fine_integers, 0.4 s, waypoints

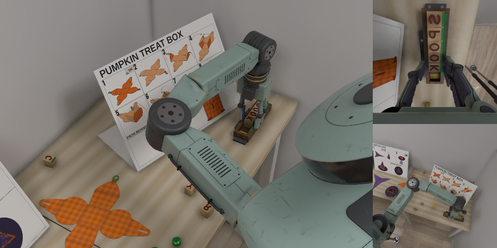R 660 -298 44, -1 1 -100, -92 -39 0, 42. Base. Camera -75 479 1021, 58 -43 -69, -59 -80 0
65977,-29752,4405,-26161,17366,164,4159,0,0,0

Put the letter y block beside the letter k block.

64797,-26222,8621,-27390,14913,-750,4162,-11,-12,1
